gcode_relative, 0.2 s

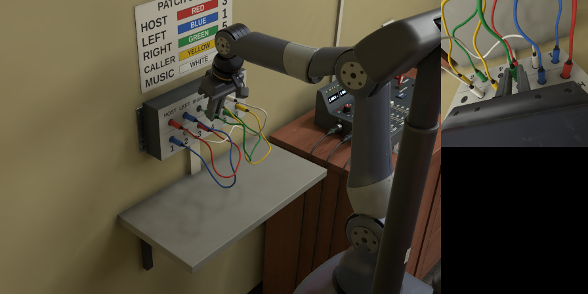R 542 50 247, 29 2 -96, -7 100 0, 13. Camera -412 912 953, 62 -58 -53, -68 -73 0

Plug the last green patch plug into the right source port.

G91 G1 X15.7 Y1.2 Z-0.2 A0.0 B0.0 C0.0 S0.0
